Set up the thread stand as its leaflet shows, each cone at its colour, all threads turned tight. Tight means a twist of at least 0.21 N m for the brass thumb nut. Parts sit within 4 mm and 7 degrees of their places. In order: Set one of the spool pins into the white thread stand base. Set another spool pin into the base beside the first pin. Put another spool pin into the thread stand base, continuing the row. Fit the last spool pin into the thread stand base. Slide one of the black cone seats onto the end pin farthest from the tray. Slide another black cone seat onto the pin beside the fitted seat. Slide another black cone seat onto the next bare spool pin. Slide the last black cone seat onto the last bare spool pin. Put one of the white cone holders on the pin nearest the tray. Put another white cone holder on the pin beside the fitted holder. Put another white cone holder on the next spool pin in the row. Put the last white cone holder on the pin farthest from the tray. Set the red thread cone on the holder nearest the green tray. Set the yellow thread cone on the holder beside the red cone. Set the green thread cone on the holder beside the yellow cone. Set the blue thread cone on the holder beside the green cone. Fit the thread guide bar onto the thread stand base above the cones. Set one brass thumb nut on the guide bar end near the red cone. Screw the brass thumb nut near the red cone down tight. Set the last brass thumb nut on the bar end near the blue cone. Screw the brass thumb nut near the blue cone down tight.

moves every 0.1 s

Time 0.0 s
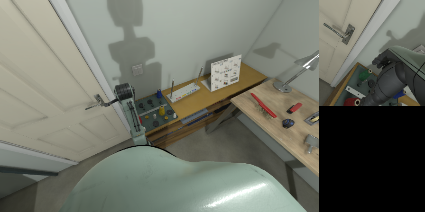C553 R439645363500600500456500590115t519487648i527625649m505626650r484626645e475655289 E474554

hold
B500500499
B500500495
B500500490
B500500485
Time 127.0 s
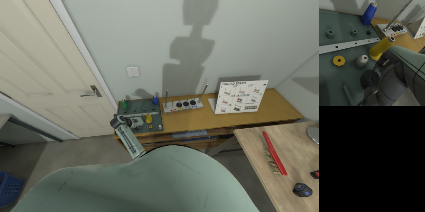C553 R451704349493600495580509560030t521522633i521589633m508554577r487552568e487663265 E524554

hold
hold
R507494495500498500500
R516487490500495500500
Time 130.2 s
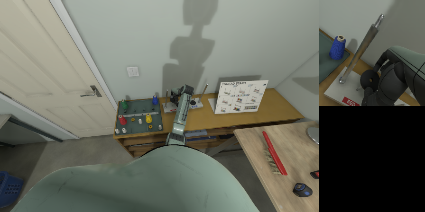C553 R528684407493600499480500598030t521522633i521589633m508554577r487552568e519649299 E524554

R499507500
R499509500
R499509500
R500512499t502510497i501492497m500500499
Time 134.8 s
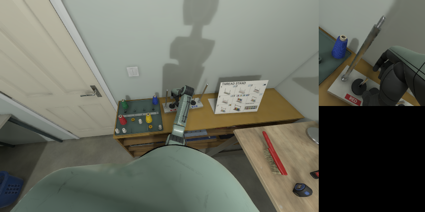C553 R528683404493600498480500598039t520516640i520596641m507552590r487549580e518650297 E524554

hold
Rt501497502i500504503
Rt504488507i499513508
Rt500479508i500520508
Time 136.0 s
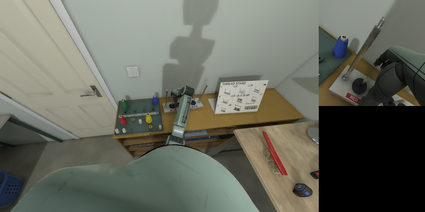C554 R528682401493600499480500598081t520488648i519624649m507552590r487549580e518651296 E524554

R498492472500499499500t500508501i500492501
R496491465t500511501i500491501
R490493462t500510501i500490501
R482496462499500499500t500507500i500490500
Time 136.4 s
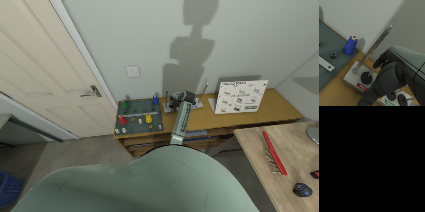C553 R525679386495600499480500598063t519500651i519612650m507552590r487549580e515657286 E524554

R471498468499499499500t500505499i500489500
R461500476t500502498i500489500
R456501483499499499500t500505499i500489500
R453502487t500508500i500489500
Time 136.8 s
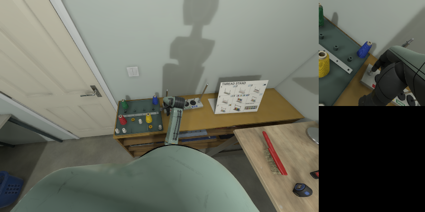C553 R508679376497600499479500598051t519505649i519598650m507552590r487549580e508661275 E524554

R452502490500499499500t500510500i500489500
R453502492t500511500i500495500
R453503493500499500500t500511500i500496500
R453504493500499500500t500499500i500499500
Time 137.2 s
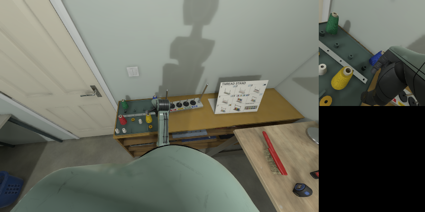C553 R487680373498600499477500597035t519518649i520591650m508552590r487549580e502663269 E524554

R452506493500499499500t500502500i500493500m500500499r500500499
R453508493i500499500r500499500
R455511492500499500500t500505500
R458515492t500505500m500500501
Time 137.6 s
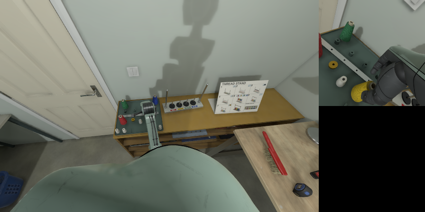C553 R466684369500600499477501597033t519519649i520589650m508552589r487548580e498663266 E524554

R465519493t500503500i500497500
R473522494t501508499i501491499m500500498r500501497
R481522495500499500500t500502500i499500500m500501500r500501500
R489521496i499503500
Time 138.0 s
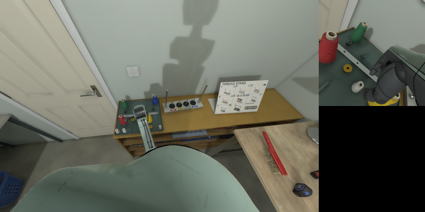C553 R455694367501600499476501597025t520524648i520586650m508553588r487549579e496664263 E524554

R495517498m500500502
R499513500
R500506500
hold
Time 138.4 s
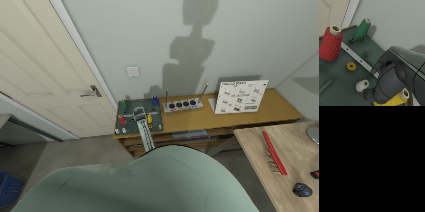C553 R455698366500600499476501597029t520523649i519589650m508552590r487549580e496664262 E524554

hold
hold
R501507500501501500500t500503500i500498500
R501515499t500506500i500495500
R501517499
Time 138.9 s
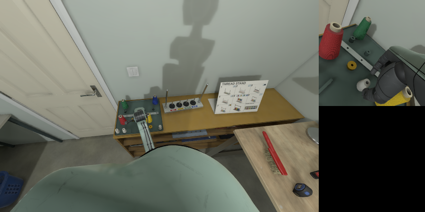C553 R455701366500600500477500597025t520525649i520588650m508552590r487549580e497664260 E524554

R501514500t500505500i500495500
R500510500t500504500i501495500
R500507500t500504500i501495500
Rt500504500i501495500
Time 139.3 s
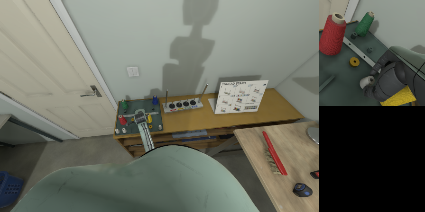C553 R455706366500600500476500597017t520531649i521582650m508552590r487549580e497665259 E524554

R500501500t500504500i500495500
Rt500505500i500495500
Rt500505500i500495500
Rt500501500i500498500
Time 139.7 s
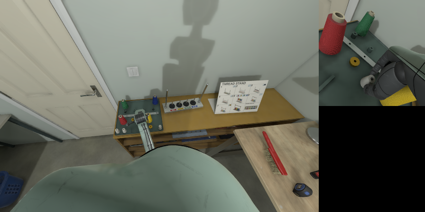C553 R455707366500600500476500597010t520535649i521577651m508552590r487549580e497665259 E524554

Rt500504499i500495499m500500499r500500499
Rt500509497i501491497m500500496r500500496
Rt501513496i502487496
R500497500m500500496r500500496
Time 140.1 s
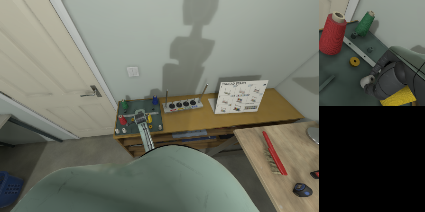C553 R455707366500600500476500597009t520536648i521576650m508552586r487549576e497665259 E524554

R500492500t501513497i502488497m500500496r500500497
R500488500m500500496r500500497
R500486500m500500496r500500497
R500485500m500500496r500501497
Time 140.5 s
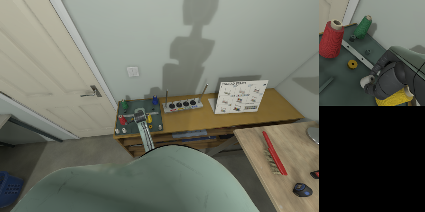C553 R455701366500600500477500597008t519537649i521576650m508553582r487549573e497664260 E524554

R500485500
R500487500i502487496m500500496r500501497
R500491500
R500496500m500501497r500501497
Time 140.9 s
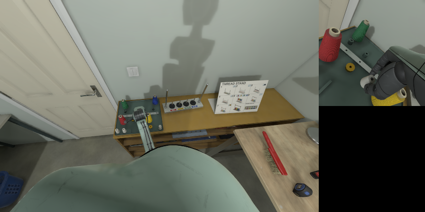C553 R455696366500600500476500597009t519536649i521576650m508553577r487550569e496664261 E524554

hold
hold
R503492506
R506484514
